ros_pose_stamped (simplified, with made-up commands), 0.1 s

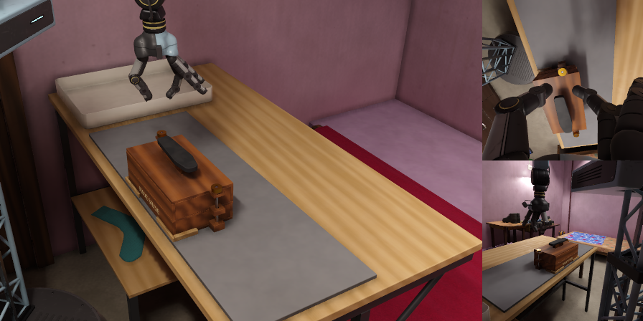R 392 337 263, 0 1 -100, 89 46 1, 37, tips 0 -31 175, 30 124 158, 0 29 178, -30 117 163. Camera 889 -1025 891, -16 85 -51, 98 20 2
pose: {position: {x: 0.3922, y: 0.3370, z: 0.2630}, orientation: {x: -0.518, y: -0.855, z: -0.005, w: 0.001}}
gripper: {position: 0.0365}
thumb: {thumb_x: 0.0000, thumb_y: -0.0311, thumb_z: 0.1754}
index: {index_x: 0.0303, index_y: 0.1238, index_z: 0.1579}
middle: {middle_x: 0.0000, middle_y: 0.0287, middle_z: 0.1782}
ring: {ring_x: -0.0303, ring_y: 0.1174, ring_z: 0.1632}

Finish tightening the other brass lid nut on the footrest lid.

pose: {position: {x: 0.3922, y: 0.3370, z: 0.2791}, orientation: {x: -0.517, y: -0.856, z: 0.002, w: 0.001}}
gripper: {position: 0.0377}
thumb: {thumb_x: 0.0000, thumb_y: -0.0314, thumb_z: 0.1755}
index: {index_x: 0.0303, index_y: 0.1253, index_z: 0.1561}
middle: {middle_x: 0.0000, middle_y: 0.0296, middle_z: 0.1781}
ring: {ring_x: -0.0303, ring_y: 0.1243, ring_z: 0.1566}
